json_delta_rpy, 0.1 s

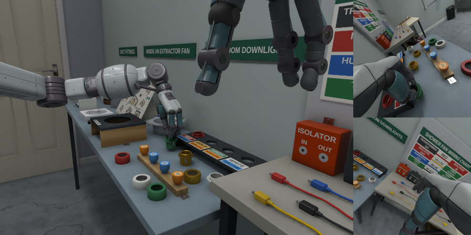R 552 -369 356, 0 0 -100, 100 0 0, 119, tips 21 -14 152, 30 130 154, 6 130 155. L 771 238 75, 1 -2 -100, -9 100 -2, 10, tips 20 -38 153, 30 -73 156, 6 -66 153. Base. Camera 332 -561 379, 49 83 -25, 86 -50 1

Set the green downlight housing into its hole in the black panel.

{"left": {"position": {"x": 1.0, "y": -1.0, "z": 9.9}, "grip": 0.00}}
